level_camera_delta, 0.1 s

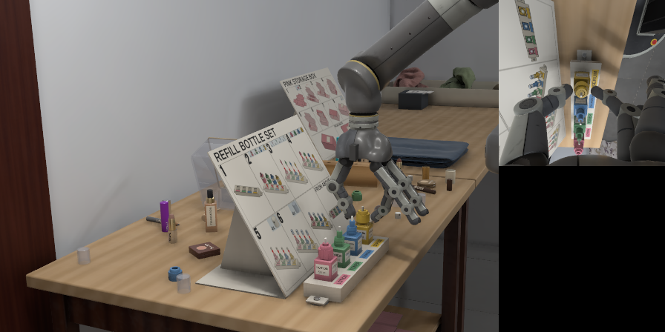R 221 445 1411, 0 100 0, 88 0 -47, 33, tips 0 -29 175, 30 116 164, 0 27 177, -30 116 164. Base. Camera 543, -1 24 97, 100 3 0

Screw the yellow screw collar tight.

R500496500500496500504t500498501i500508494m500501500r500508494 B500500500
